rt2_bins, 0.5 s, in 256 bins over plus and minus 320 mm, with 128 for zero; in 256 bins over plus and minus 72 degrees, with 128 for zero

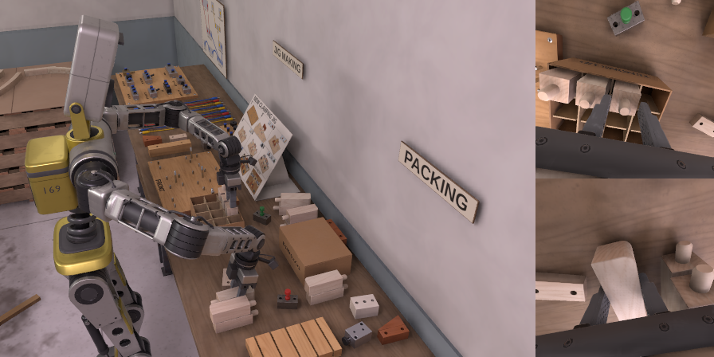R 383 -315 27, -26 -1 -97, 6 -100 0, 40. L 466 30 131, -1 0 -100, -2 -100 0, 40. Base. Camera 110 -1416 1136, 27 81 -53, 95 -32 0

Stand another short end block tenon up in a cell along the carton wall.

0 128 139 167 136 132 112 187 115 121 157 111 112 95 162 128 128 128
